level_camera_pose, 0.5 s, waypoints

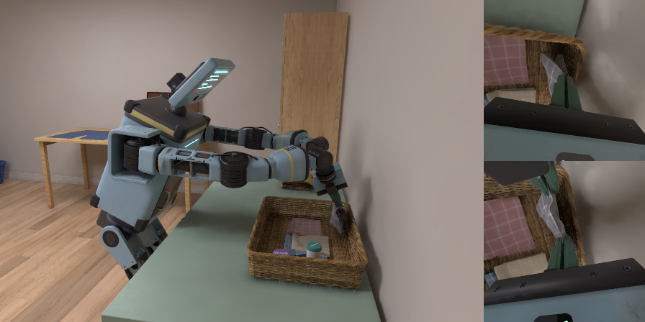R 365 475 1217, 44 87 22, 90 -41 -18, 3. L 382 478 1310, 37 90 -23, 89 -41 -19, 3. Base. Camera 622, 0 25 97, 100 -1 0
R591619554544587522590459482003 L595619577537590477589459481003 B500500500

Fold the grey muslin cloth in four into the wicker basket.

R590626555545586523589458482001 L594627578539590479589458482001
